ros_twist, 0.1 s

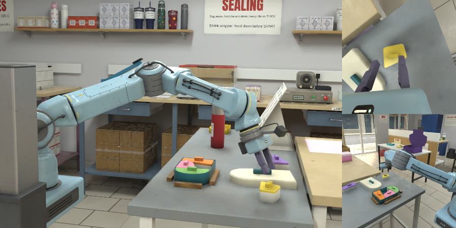R 151 -670 91, -14 -42 -90, -95 30 0, 45. Camera -1033 -682 410, 96 23 -15, 24 -97 2

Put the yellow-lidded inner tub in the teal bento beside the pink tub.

twist: {linear: {x: 0.004, y: 0.007, z: -0.091}, angular: {x: 0.00, y: 0.00, z: 0.00}}
gripper: {position: 0.045}
